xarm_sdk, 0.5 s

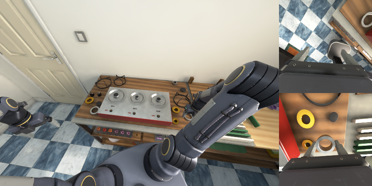R 240 -480 902, 0 -1 -100, -43 -90 1, 63. L 382 409 1028, 0 0 -100, 17 -99 0, 110. Base. Head -18 49. Camera 46 -25 1545, 62 -21 -75, -32 -95 0
right.set_servo_cartesian([240.5, -479.7, 901.7, 179.6, 0.0, -25.2])
right.set_gripper_position(488)
left.set_servo_cartesian([381.9, 408.8, 1027.6, -179.8, 0.1, 9.9])
left.set_gripper_position(850)
base.move(0.0, 0.0, 0.0)
head.move(-18.4, 48.8)

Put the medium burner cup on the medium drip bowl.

right.set_servo_cartesian([326.5, -409.9, 960.4, 179.8, 0.0, -25.2])
right.set_gripper_position(414)
left.set_servo_cartesian([382.0, 408.7, 1027.6, -179.8, 0.1, 9.9])
base.move(-0.1, 0.1, 0.0)
head.move(-18.3, 48.8)
